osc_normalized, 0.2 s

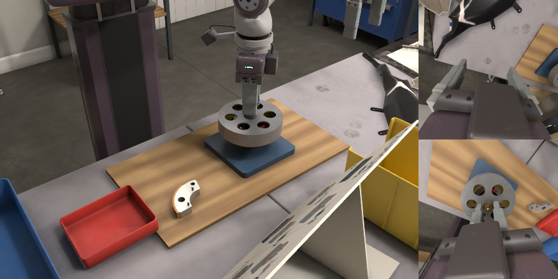R 437 57 121, 1 0 -100, 70 -72 0, 25. L 403 400 192, 1 1 -100, 18 -98 -1, 94. Base. Camera 1022 -412 596, -68 42 -60, 54 84 -2

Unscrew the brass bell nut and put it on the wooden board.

[0.000, 0.002, 0.000, 0.003, 0.006, -0.645, 0.47, 0.000, 0.000, 0.000, 0.000, 0.000, 0.000, -1.00, 0.000, 0.000, 0.000]
